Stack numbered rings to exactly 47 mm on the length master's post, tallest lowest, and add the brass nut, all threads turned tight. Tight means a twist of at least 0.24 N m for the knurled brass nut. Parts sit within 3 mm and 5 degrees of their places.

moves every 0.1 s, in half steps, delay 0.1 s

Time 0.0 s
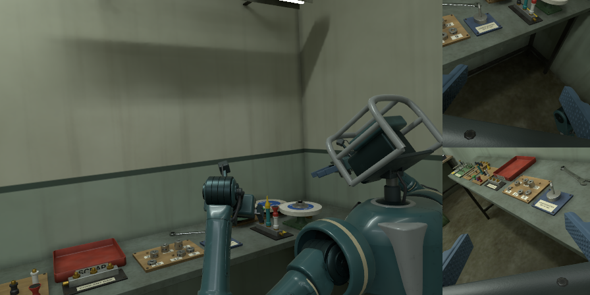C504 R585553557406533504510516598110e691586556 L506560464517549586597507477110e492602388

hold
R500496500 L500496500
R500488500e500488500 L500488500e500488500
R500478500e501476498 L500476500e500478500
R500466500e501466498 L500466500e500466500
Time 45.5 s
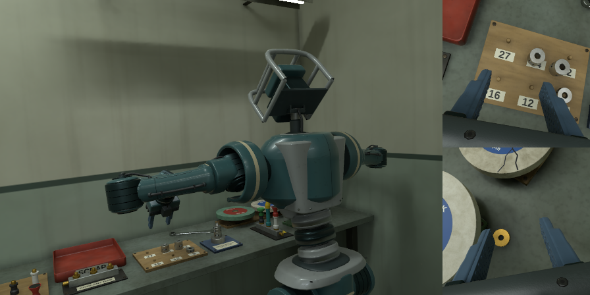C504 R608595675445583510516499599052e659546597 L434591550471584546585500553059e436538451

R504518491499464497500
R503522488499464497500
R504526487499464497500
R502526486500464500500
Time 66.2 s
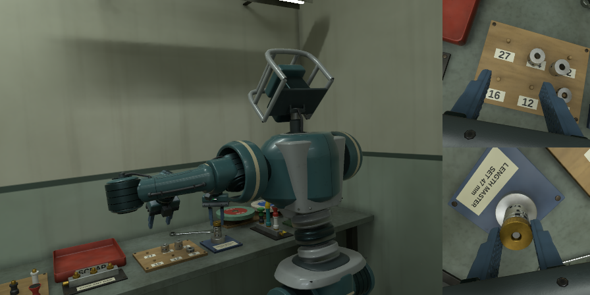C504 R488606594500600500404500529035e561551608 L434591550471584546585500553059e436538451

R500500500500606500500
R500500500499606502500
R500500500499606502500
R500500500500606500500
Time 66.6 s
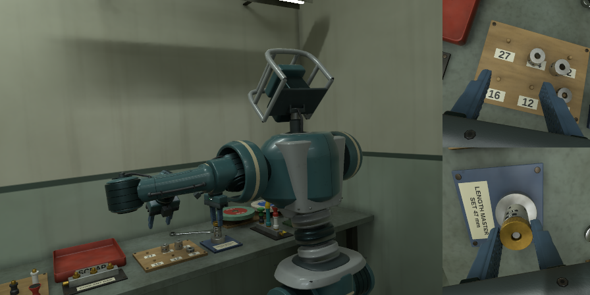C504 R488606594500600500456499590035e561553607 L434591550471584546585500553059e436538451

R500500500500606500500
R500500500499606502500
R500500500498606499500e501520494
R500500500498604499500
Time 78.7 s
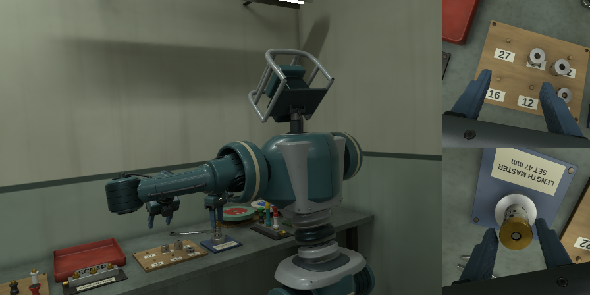C504 R487606594500600500449500414046e561547608 L434591550471584546585500553059e436539451

hold
hold
hold
R500500500500510500500
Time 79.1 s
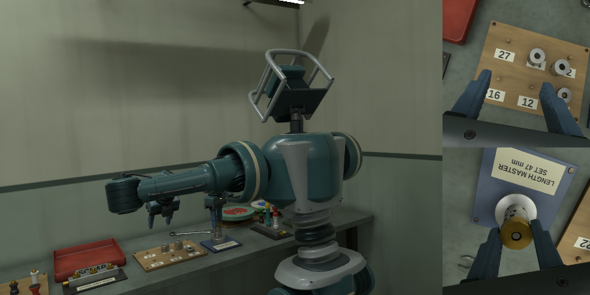C504 R487606594500600500449500414035e561547608 L434591550471584546585500553059e436539451

R500500500500550500500
R500500500500588500500e501512498
R500500500500604500500
R500500500500606500500
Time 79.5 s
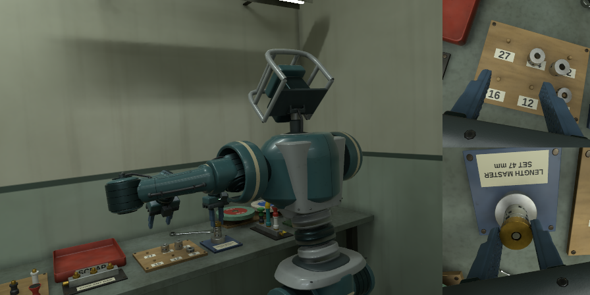C504 R488606594500600500412500453035e561548608 L434591550471584546585500553059e436539451

R500500500498606499500
R500500500498606499500
R500500500500606500500
R500500500500604500500
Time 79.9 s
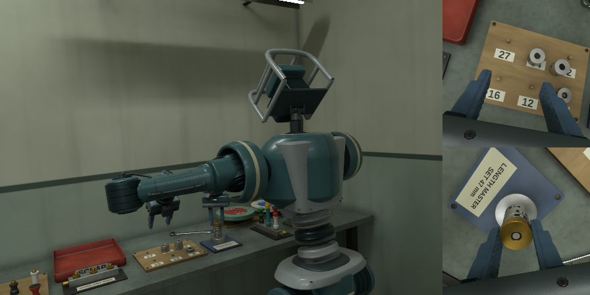C504 R488606594500600500405500531035e561550608 L434591550471584546585500553059e436539451

R500500500500606500500
R500500500500608500500e500516496
R498500499499606502500
R498500499497606501500
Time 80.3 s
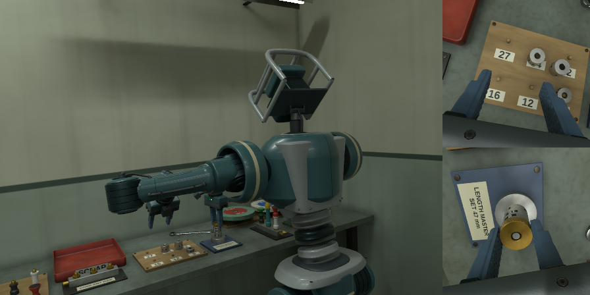C504 R488607594500600501457499590035e561553607 L434591550471584546585500553059e436538451

R498500499497606501500
R498500499500606500500
R498500499498604499500
R498500499497606501500
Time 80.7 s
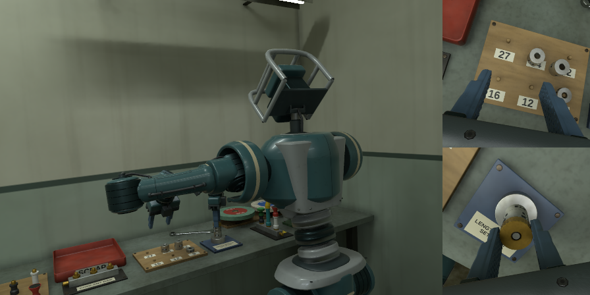C504 R488607594500600501535499594035e561555606 L435591550471584546585501553059e436538451

R498500499499606502500e501520494
R498500499499606502500
R498500499499606502500
R498500499499606502500
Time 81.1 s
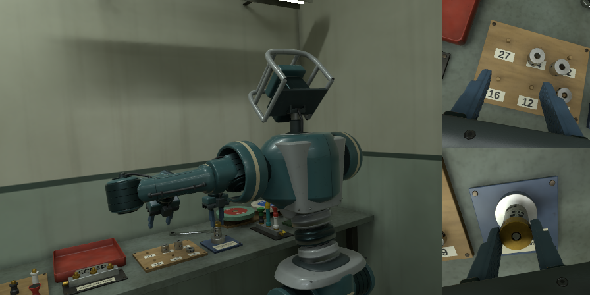C504 R488607594500600501592499540035e561559605 L435591550471584546585500553059e436539451

R498500499499606502500
R498500499499604502500
R498500499499606502500
R498500499499604502500e500524487
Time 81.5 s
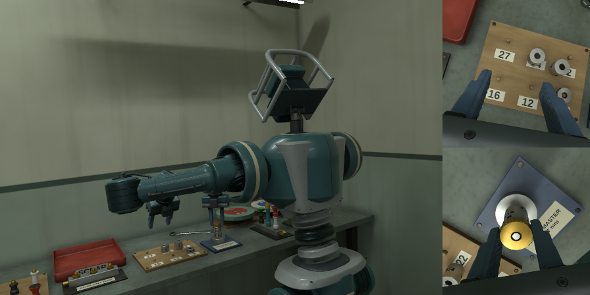C504 R488607594501600501592500462035e561563603 L435591550471584546585500553059e436539451

R498500499499606502500
R498498499499596502500
R498498499499556502500
R498498499499518502500
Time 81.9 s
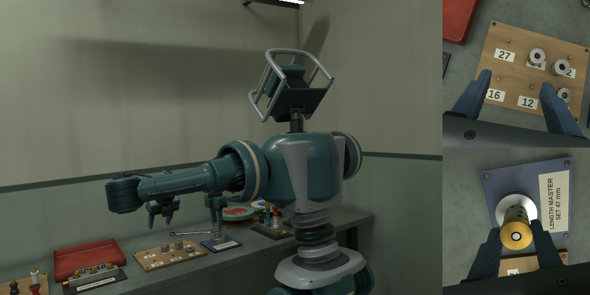C504 R488607594501600501551500414035e560567600 L434591550471584546585500553059e436538451

hold
hold
R498498499499500502511
hold
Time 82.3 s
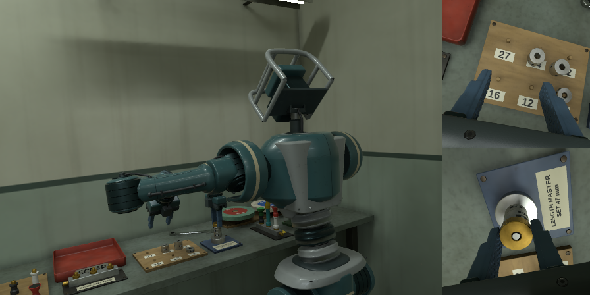C504 R487607594500600500549500413039e560567600 L435591550471584546585500553059e436538451

hold
R502502501
R502502501500488500500
R500502500500450500500
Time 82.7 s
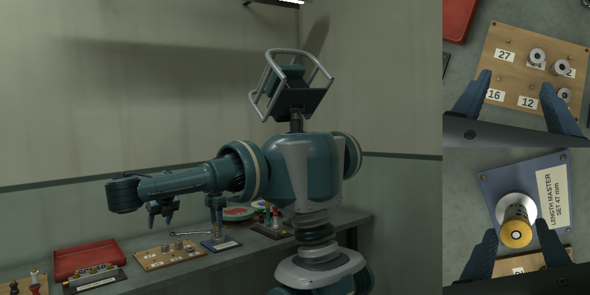C504 R488607594500600500553500415046e561567601 L434591550471584546585500553059e436538451

R500500500500414500500
R502500501502398501500
R502500501502396501500
R500500500500396500500
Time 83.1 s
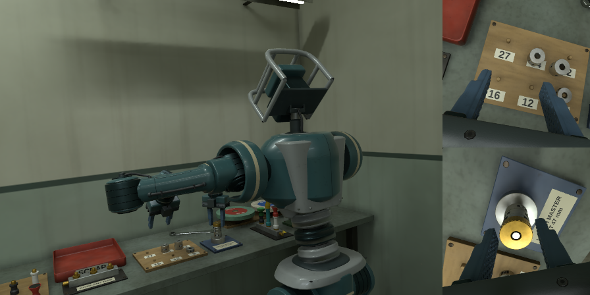C504 R488607594500600500596500471046e561562603 L435591550471584546585500553059e436538451

R500500500501394498500
R500500500502394501500
R500500500500394500500
R500500500500394500500e500490504
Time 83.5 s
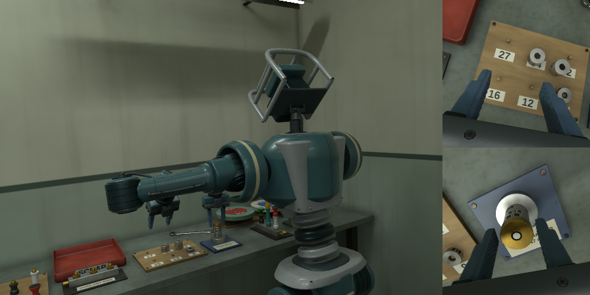C504 R488607594500600500587500548046e561558605 L435591550471584546585500553059e436538451

R500500500500394500500
R500500500502394501500
R499500502502394501500
R500500500500394500500
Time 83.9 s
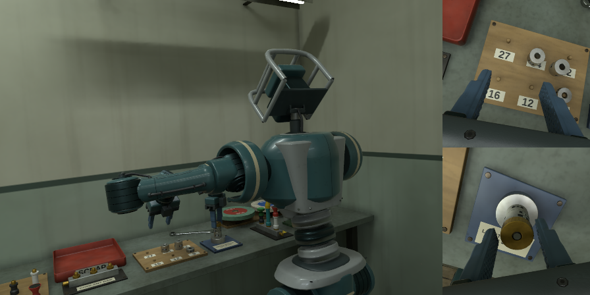C504 R487607594500600501525499597046e561555606 L435591550471584546585500553059e436538451

R502500501500396500500
R500500500500396500500
R500500500500394500500
R500500500500394500500
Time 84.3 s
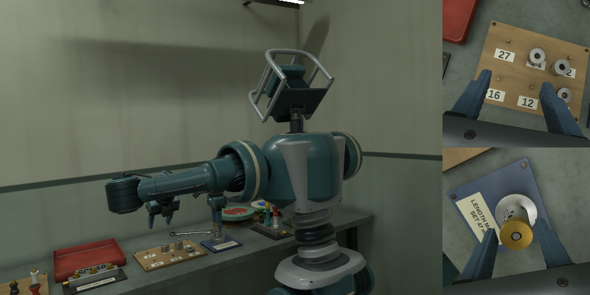C504 R488607594500600500448500585046e561552607 L434591550471584546585500553059e436538451

R500500500500394500500
R500498500502396501500
R500500500500394500500
R500500500500392500500e500498500
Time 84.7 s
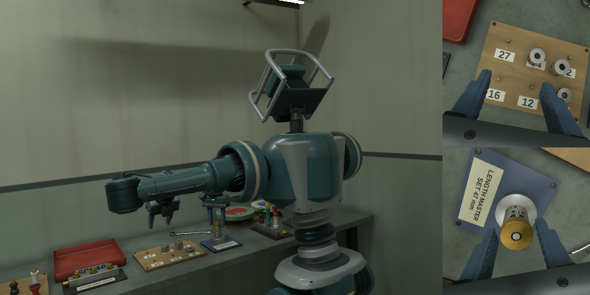C504 R488607594500600500402500521046e561549608 L434591550471584546585500553059e436538451

R500500500500394500500
R500500500500396500500
R500500500502396501500
R500500500502394501500
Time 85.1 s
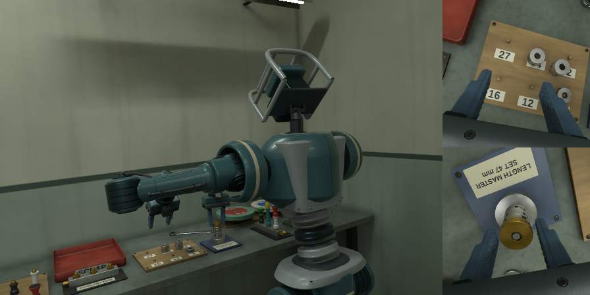C504 R488607594500600500417500445046e561548608 L434591550471584546585500553059e436538451

R500500500500404500500
R500500500500444500500
hold
hold
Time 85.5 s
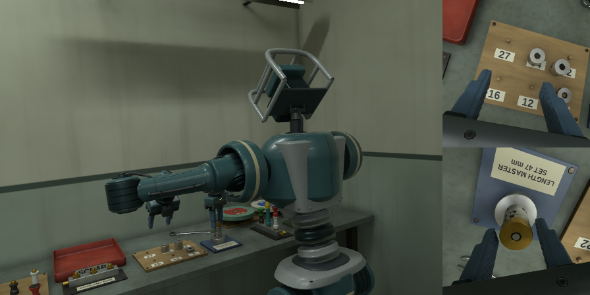C504 R488607594500600500450500413046e561547608 L434591550471584546585500553059e436538451

R500500500500500500481
hold
hold
hold
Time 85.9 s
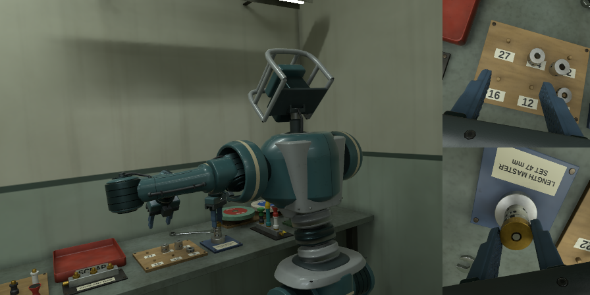C504 R488607594500600500450500413035e561547608 L435591550471584546585500553059e436538451

R500500500500512500500
R500500500500552500500
R500500500498590499500
R500500500498604499500
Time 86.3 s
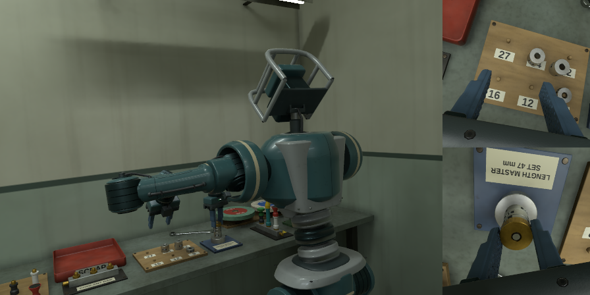C504 R488607594500600500422500437035e561548608 L434591550471584546585500553059e436538451

R500500500498608499500
R500500500500610500500
R500500500500610500500e499514497
R500500500500610500500
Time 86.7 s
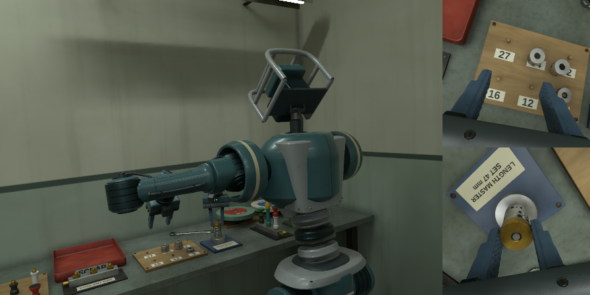C504 R488607594500600500401500515035e561550608 L434591550471584546585500553059e436538451

R500500500500608500500
R500500500497610501500
R500500500497610501490
R500500500500608500500
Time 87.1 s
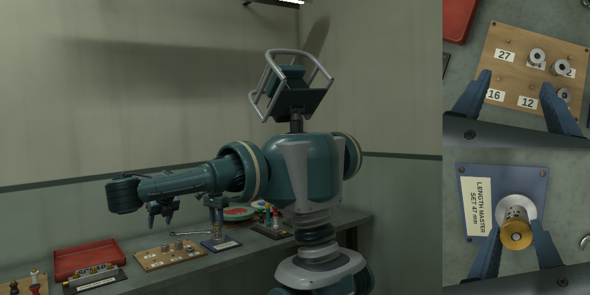C504 R488607594500600500444500583035e561552607 L434591550471584546585500553059e436539451

R500500500500610500500
R500500500498610499500e501520494
R500500500498608499500
R500500500498610499500
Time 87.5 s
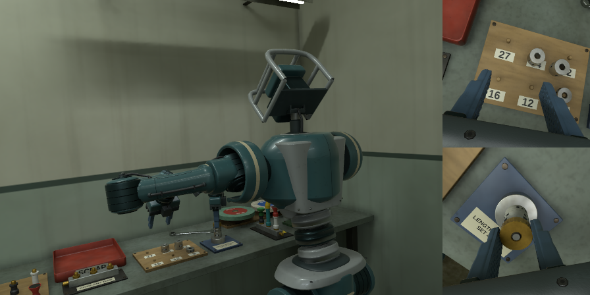C504 R488607594500600501524499597035e561556606 L434591550471584546585500553059e436538451

R500500500498610499500
R500500500497608501500
R500500500497608501500
R498500499497610501500
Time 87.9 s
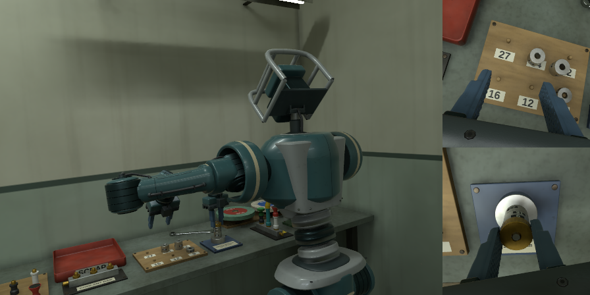C504 R488607594500600501588499548035e561558605 L434591550471584546585500553059e436538451

R498500499499610502500
R498498499499610502500e501524489
R498498499499604502500
R498498499499588502500
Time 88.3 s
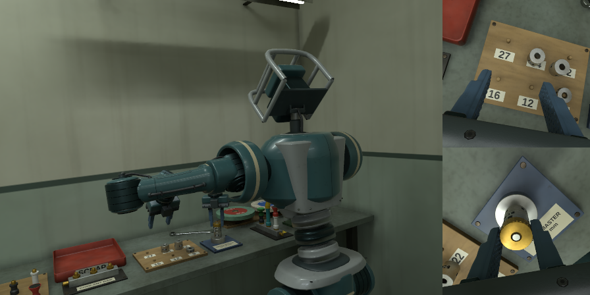C504 R488607594501600501595500468035e561563603 L434591550471584546585500553059e436538451

R498498499499574502500
R498498499499560502500
R498498499499546502500
R498498499499534502500
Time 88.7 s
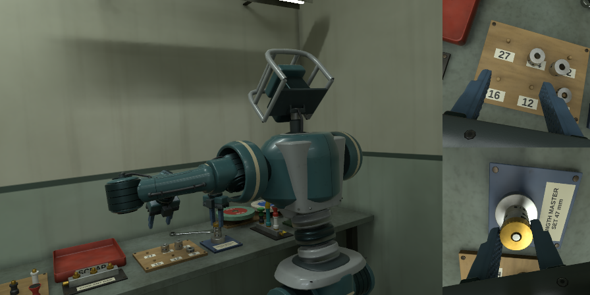C504 R488607594501600500570500429035e561565602 L435591550471584546585500553059e436538451

R498498499499526502500
hold
R498498499500506500500
hold
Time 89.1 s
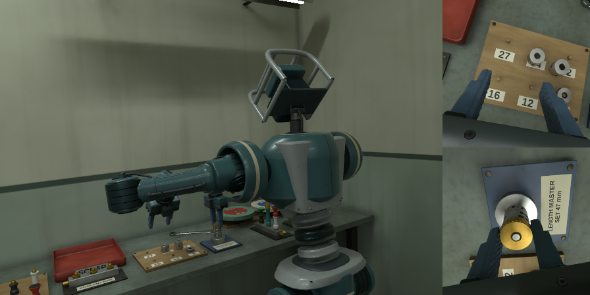C504 R488607594500600500562500421035e561566601 L435591550471584546585500553059e436538451

hold
R498498499500502500521
hold
hold
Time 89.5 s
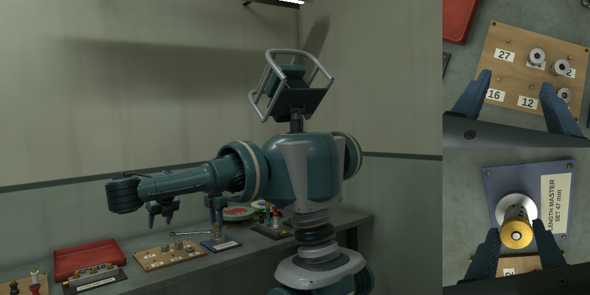C504 R487607594500600500561500421048e561566601 L434591550471584546585500553059e436538451

hold
R502496501500500500505
R502478501
R502456501500500500510
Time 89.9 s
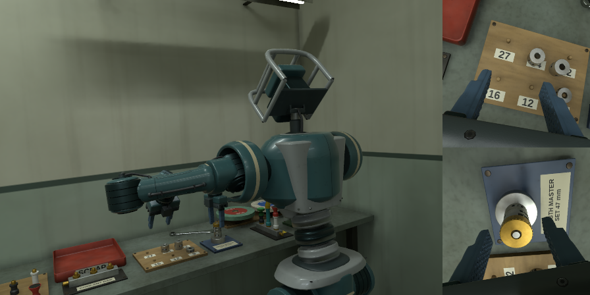C504 R488605594500600500561500421061e560565602 L434591550471584546585500553059e436538451

R511432501501500503500
R519418502498500508509e520460532
R533428505497500521500e550474544
R544446506496500531506e577508542
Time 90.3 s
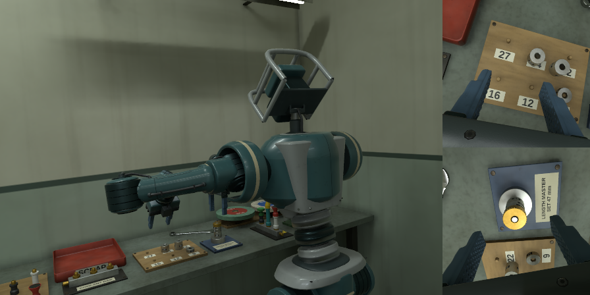C504 R492589595492600500561505421078e566559608 L434591550471584546585500553059e436538451

R553454506494500535500
R553458506493500532504
R544464506496500527500
R536470504497500521500
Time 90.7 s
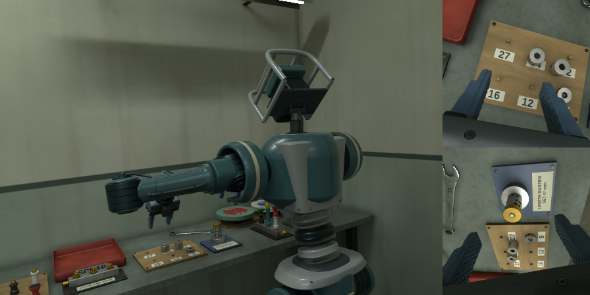C504 R503580596468595497558517420088e585563614 L435591550471584546585500553059e436539451

R525478503498500514500
R517486502497500510500
hold
R502500501499500502503
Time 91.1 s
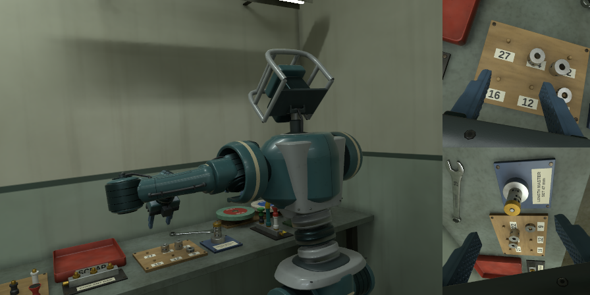C504 R507576596460591495556521420088e591565615 L434591550471584546585500553059e436539451

hold
hold
hold
hold
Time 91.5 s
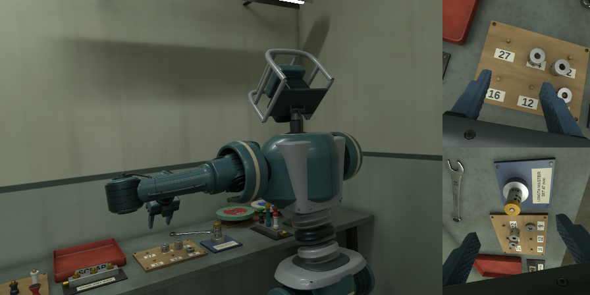C504 R507576596459591495556521420091e592565615 L434591550471584546585500553059e436539451

hold
hold
hold
hold
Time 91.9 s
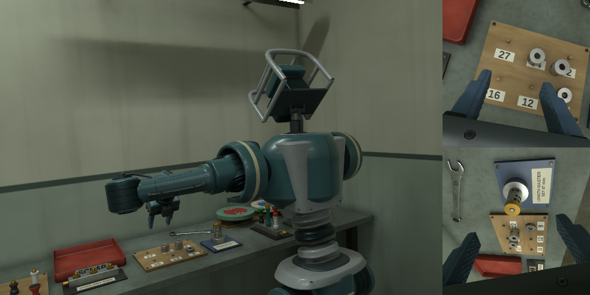C504 R507576596460591495556521420091e591565615 L434591550471584546585500553059e436539451

hold
hold
hold
hold
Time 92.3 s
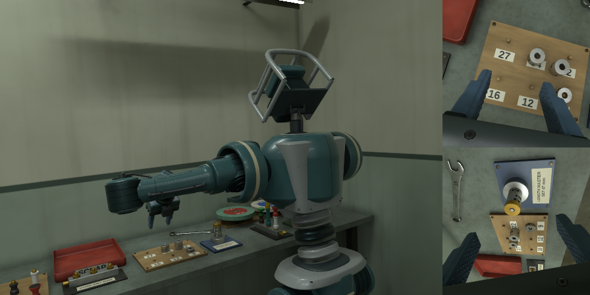C504 R507576596460591495556521420091e591565615 L434591550471584546585500553059e436539451

done
